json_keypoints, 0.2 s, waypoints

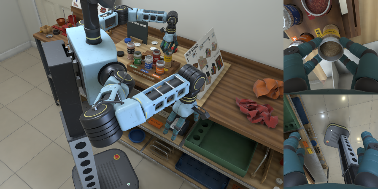R 242 -421 314, 0 0 -100, -95 -31 0, 112, tips 19 -66 131, 19 66 131, -19 66 131, -19 -66 131. L 580 232 178, 0 0 -100, 98 20 0, 30, tips 19 23 130, 19 -23 130, -19 -23 130, -19 23 130. Base. Camera -139 -856 966, 33 66 -67, 91 -42 2
{"right": {"points": [241.9, -421.4, 433.8, 304.5, -400.5, 313.9, 179.4, -441.8, 313.7], "thumb": [18.6, -65.9, 131.1], "index": [18.6, 65.9, 131.1], "middle": [-18.6, 65.8, 131.2], "ring": [-18.6, -65.8, 131.2]}, "left": {"points": [579.5, 231.6, 298.0, 604.2, 236.6, 178.0, 554.9, 226.5, 178.0], "thumb": [19.3, 23.1, 129.7], "index": [18.6, -23.4, 129.9], "middle": [-18.6, -23.2, 129.9], "ring": [-18.6, 23.3, 130.2]}, "base": [0.0, 0.0, 0.000]}

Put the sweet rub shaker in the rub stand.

{"right": {"points": [241.8, -421.1, 433.9, 304.5, -400.3, 314.0, 179.4, -441.6, 313.8], "thumb": [18.6, -65.8, 131.2], "index": [18.6, 65.7, 131.2], "middle": [-18.6, 65.7, 131.2], "ring": [-18.6, -65.7, 131.2]}, "left": {"points": [580.2, 232.2, 270.2, 597.8, 235.4, 150.2, 563.0, 228.3, 150.2], "thumb": [18.2, -1.8, 119.6], "index": [19.6, 15.6, 107.9], "middle": [-17.6, 14.8, 108.9], "ring": [-17.6, -14.8, 109.2]}, "base": [0.1, -0.1, 0.000]}
